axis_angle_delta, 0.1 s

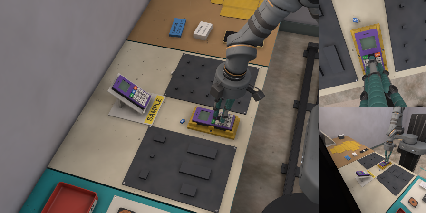R 411 -60 839, 13 0 -99, 49 -87 7, 19. Camera 265 735 1830, 27 -59 -76, -94 -34 -7

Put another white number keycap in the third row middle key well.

position: 0.2 -0.1 -0.5; rotation: -0.02 1.00 0.01 7.4; gripper: 1.6
